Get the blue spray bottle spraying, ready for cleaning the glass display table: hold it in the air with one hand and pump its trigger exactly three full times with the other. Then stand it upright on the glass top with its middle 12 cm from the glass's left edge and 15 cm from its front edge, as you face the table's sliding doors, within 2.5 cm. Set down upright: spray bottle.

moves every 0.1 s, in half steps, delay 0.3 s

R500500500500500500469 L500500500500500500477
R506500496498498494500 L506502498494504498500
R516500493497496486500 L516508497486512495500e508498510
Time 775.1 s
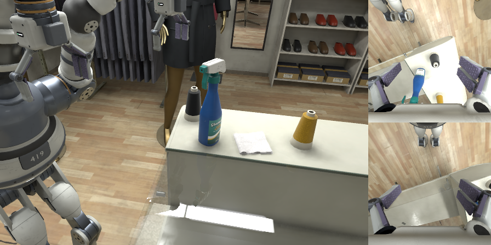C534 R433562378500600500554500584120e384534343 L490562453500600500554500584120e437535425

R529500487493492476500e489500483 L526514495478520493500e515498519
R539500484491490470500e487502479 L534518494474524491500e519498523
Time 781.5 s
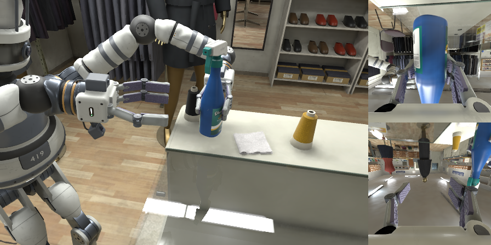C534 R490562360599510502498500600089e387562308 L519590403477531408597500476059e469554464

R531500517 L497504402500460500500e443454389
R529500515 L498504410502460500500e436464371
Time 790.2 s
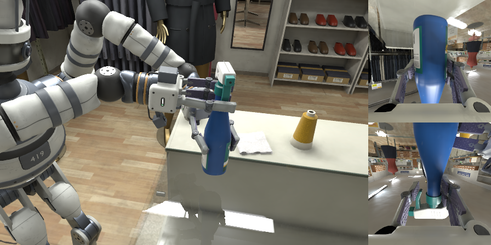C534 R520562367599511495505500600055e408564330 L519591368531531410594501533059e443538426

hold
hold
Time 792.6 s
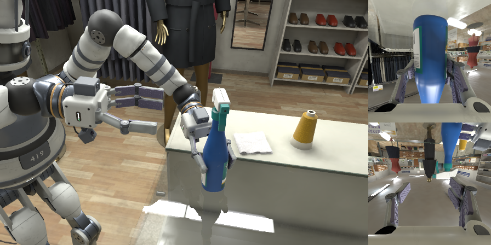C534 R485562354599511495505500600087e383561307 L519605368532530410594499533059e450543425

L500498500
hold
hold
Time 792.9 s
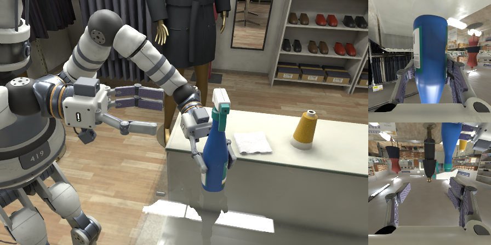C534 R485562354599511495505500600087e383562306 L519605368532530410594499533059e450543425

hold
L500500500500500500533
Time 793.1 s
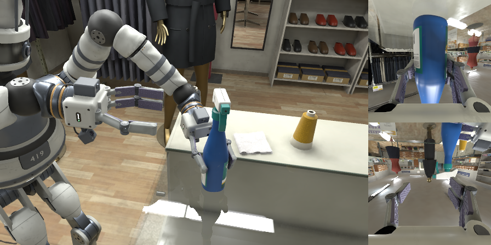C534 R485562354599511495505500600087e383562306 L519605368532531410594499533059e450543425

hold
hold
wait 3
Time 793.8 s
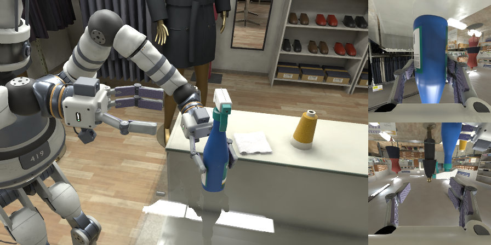C534 R485562354599511495505500600087e383562306 L519606368531531410594500533076e450543425

hold
hold
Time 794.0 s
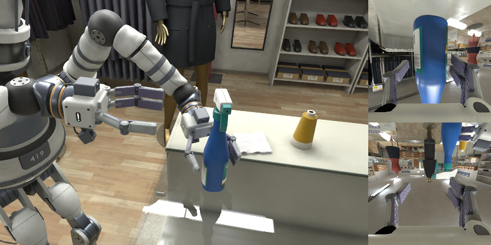C534 R485562354599511495505500600087e383562306 L519606368532531410594499533092e450543425

hold
L491492524
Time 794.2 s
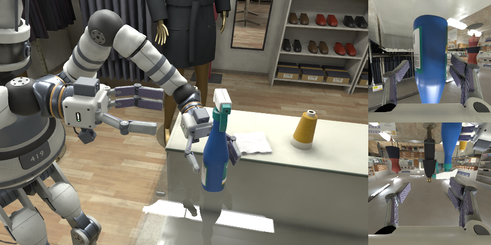C534 R485562354599511495505500600087e383562306 L519606368532531410594499533092e450543425

L480484551
L470472579e475470525
L468466591e466474508
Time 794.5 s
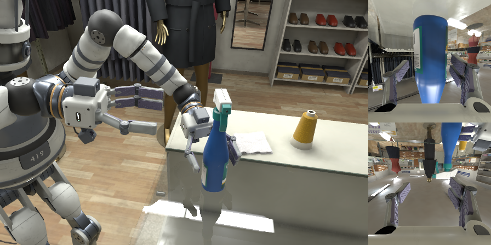C534 R485562354599511495505500600087e383562306 L519606368532531410594499533092e450543424

L470462587e466480496
L473464575e470490489
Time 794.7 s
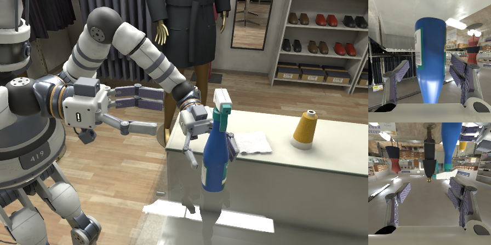C534 R485562354599511495505500600087e383562306 L518604372532531410594499533092e449541427

R500498500 L479468557e479496485
L486480539e489502485
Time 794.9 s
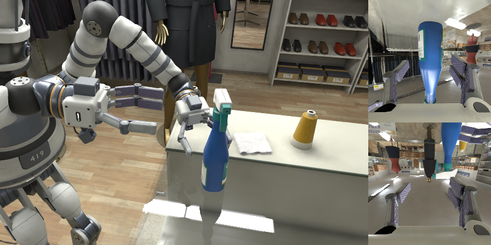C534 R485562354599511495505500600087e383562306 L515601381532530410594499533092e446538428

L493488520
hold
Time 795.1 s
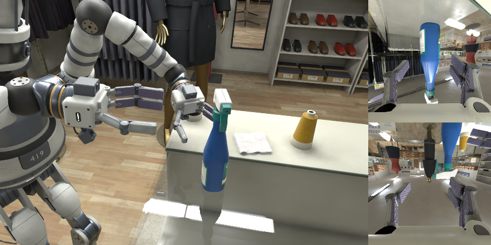C534 R485562354599511495505500600087e383561306 L512597389532531410594499533092e443537427

L500500502
hold
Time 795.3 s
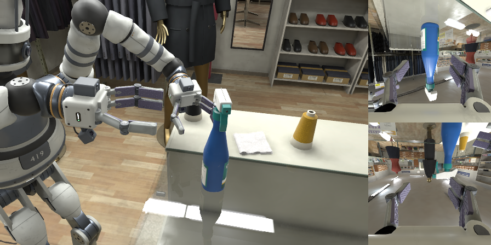C534 R485562354599511495505500600087e383562306 L510595393532531410594499533092e441537426

hold
hold
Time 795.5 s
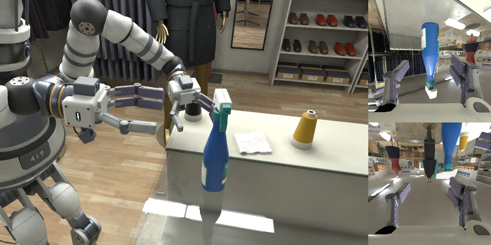C534 R485562354599511495505500600087e383561306 L510595394532531410594499533092e441537426

hold
hold
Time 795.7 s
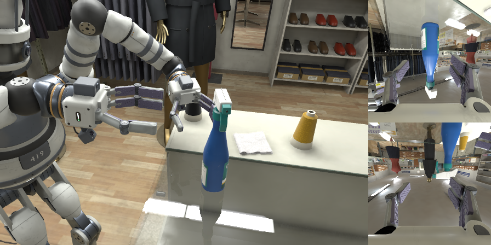C534 R485562354599511495505500600087e383562306 L510595394532531410594499533092e441537426

hold
hold
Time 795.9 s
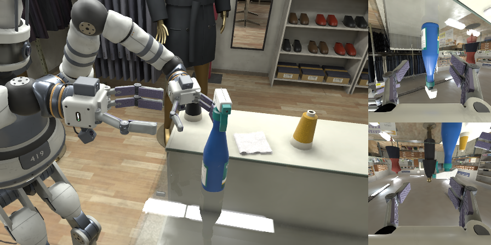C534 R485562354599511495505500600087e383562306 L510595394532531410594499533092e441537426

hold
hold
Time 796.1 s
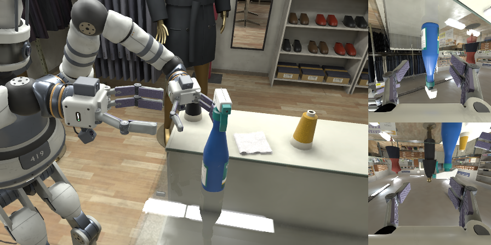C534 R485562354599511495505500600087e383562306 L510595394532531410594499533092e441537426

done
